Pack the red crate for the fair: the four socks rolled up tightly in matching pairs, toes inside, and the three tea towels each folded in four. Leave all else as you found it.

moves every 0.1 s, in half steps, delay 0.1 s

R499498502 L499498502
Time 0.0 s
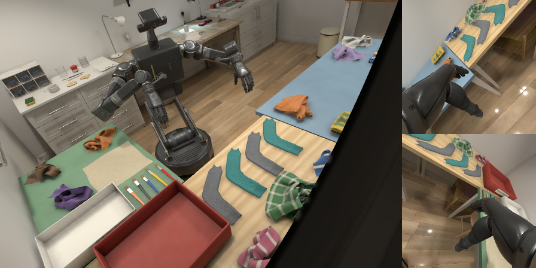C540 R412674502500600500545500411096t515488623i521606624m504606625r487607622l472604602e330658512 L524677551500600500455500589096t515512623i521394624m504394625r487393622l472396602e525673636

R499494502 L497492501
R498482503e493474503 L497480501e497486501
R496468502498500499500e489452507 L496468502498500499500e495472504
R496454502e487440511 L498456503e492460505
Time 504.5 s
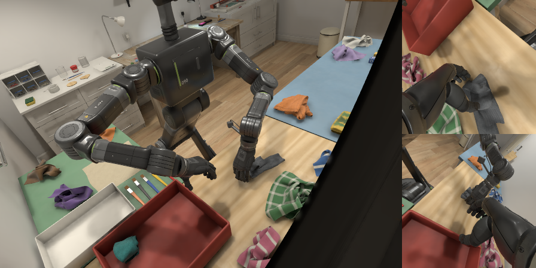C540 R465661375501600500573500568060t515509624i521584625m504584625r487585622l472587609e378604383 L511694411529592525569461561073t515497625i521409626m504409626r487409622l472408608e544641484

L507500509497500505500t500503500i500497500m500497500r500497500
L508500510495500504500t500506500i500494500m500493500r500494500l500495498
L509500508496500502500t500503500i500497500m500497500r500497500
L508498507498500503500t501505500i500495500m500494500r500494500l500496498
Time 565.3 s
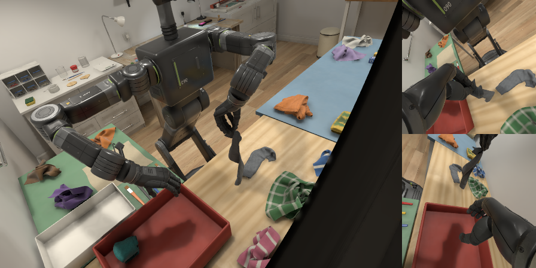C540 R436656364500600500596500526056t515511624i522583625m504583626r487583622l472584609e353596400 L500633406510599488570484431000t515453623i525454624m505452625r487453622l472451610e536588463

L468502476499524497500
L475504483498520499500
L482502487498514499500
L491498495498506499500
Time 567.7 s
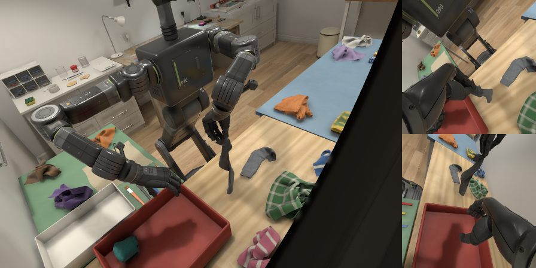C540 R437656364500600500596500526056t515511624i522583625m504583626r487583622l472585609e353596400 L492634399509598485554482418000t515453623i525454624m505452625r487453622l472451610e521586456

hold
hold
hold
hold
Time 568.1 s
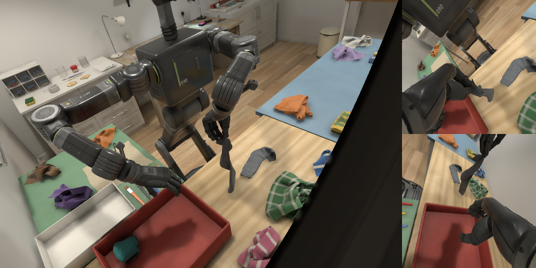C540 R437656364500600500596500526056t515511624i522583625m504583626r487583622l472584609e353596400 L492634399509598485554482418000t515453623i525454624m505452625r487453622l472451610e521586456

hold
hold
hold
hold
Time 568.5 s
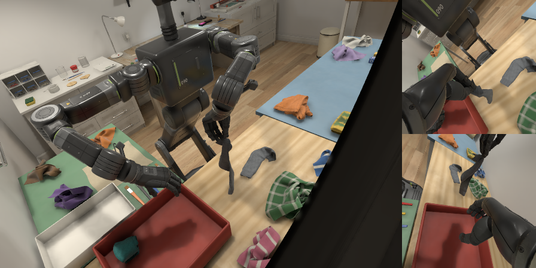C540 R437656364500600500596500526056t515511624i522583625m504583626r487583622l472584609e353596400 L492634399509598485554482418000t515453623i525454624m505452625r487453622l472451610e521586456

hold
hold
hold
hold
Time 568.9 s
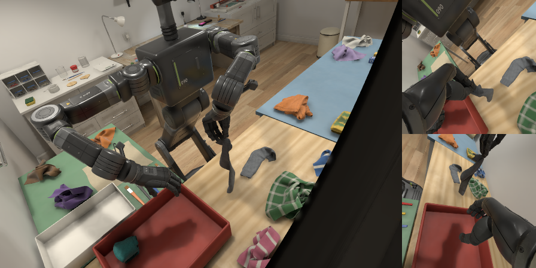C540 R437656364500600500596500526056t515511624i522583625m504583626r487583622l472585609e353596400 L492634399509598485554482418000t515453623i525454624m505452625r487453622l472451610e521586456

hold
L497504510500494500500
L492510516500488500500
L492518521500482500500
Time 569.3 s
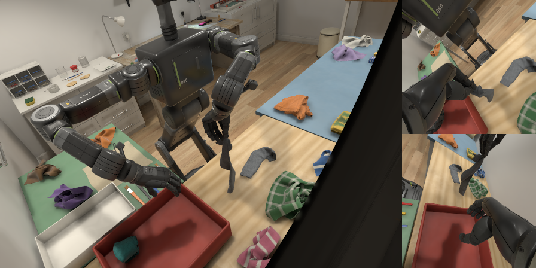C540 R437656364500600500596500526056t515511624i522583625m504583626r487583622l472585609e353596400 L492635399510598485556482419000t515453623i525454624m505452625r487453622l472451610e522587456

L493524526500476500500
L501528526500478500500e536512514
L509530524499482502500e536510514
L520530526
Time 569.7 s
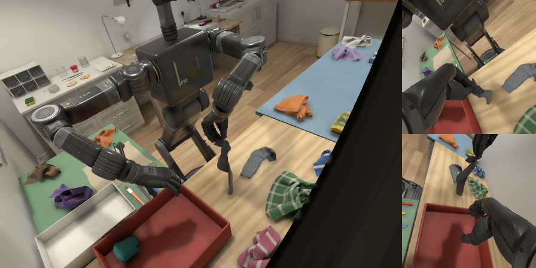C540 R437656364500600500596500526056t515511624i522583625m504583626r487583622l472585609e353596400 L490640404512598487567482428000t515453623i525454624m505452625r487453622l472451610e530589459

L527532528
R501496503 L534532530
L535532531t500503501i496497501m499498500r500496500l501496500
L535532531500504500500
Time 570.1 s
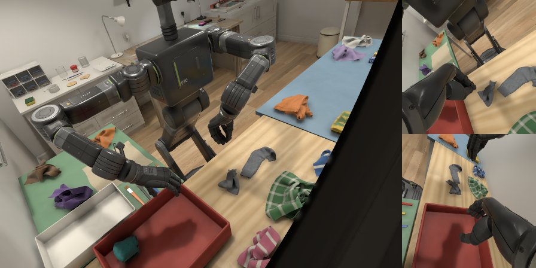C540 R437656364500600500596500526056t515511624i522583625m504583626r487583622l472585609e353596400 L496647409512598487570482431000t515453623i525454624m505452625r487453622l472451610e539593464

L532532529502510501500t501502501
L530532527500512500500t501500500i498502499l500499500e521514515
L530532527500514500500t501501500i500502499e520510517
L532534529500514500500t501502500i500502499m499499500e520512517
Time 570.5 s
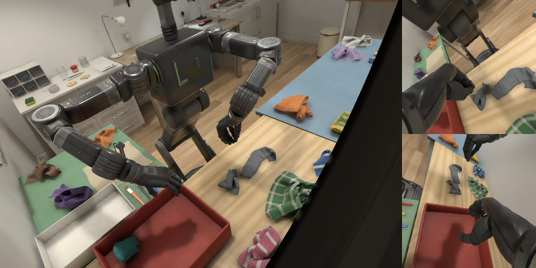C540 R437656364500600500596500526056t515511624i522583625m504583626r487583622l472584609e353596400 L502654415511598486566482427000t513454623i521449626m504450625r487450622l473447610e545597468

L532532529500514500500
L530534527501514498500t501502500
L531532526500514500500t501501500
L531534526500512500500i500501500
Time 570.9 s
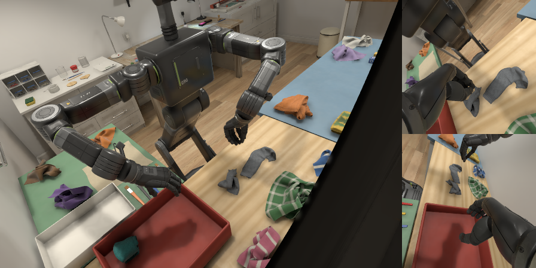C540 R437656364500600500596500526056t515511624i522583625m504583626r487583622l472585609e353596400 L509662420510598485558482420000t513454622i522449626m503450625r487450622l473447609e550600472

L533532527500514500500t501501500
L533532527500518500500
L531532526500520500500t500502500m500499501
L534532525500522500500i500501500e512504514
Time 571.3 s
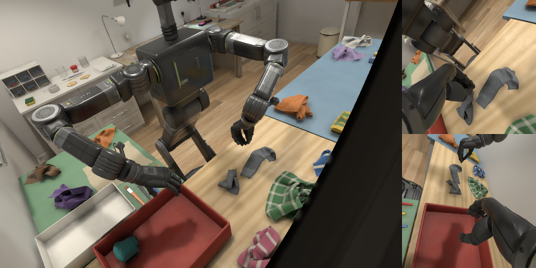C540 R437656364500600500596500526056t515511624i522583625m504583626r487583622l472584609e353596400 L516669425508598484549482414000t513454622i522449626m503450625r487450622l473447609e554603476

L534530525500522500500m499498501
L535530523500522500500
L534532525500522500500
L533528522500520500500t501501500i501499500
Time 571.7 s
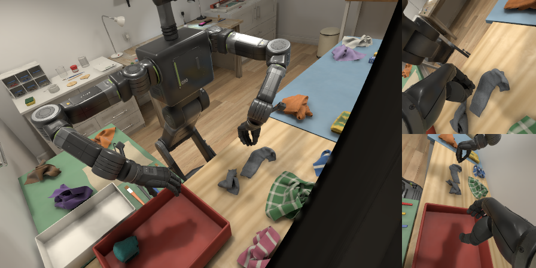C540 R437656364500600500596500526056t515511624i522583625m504583626r487583622l472584609e353596400 L523676430505598483534482408000t513455622i522450626m502449626r487450622l473447609e557605480

L530524520500518500500
L523518516501514498500
L516514512501510498500m501501500
L508506507m501501499
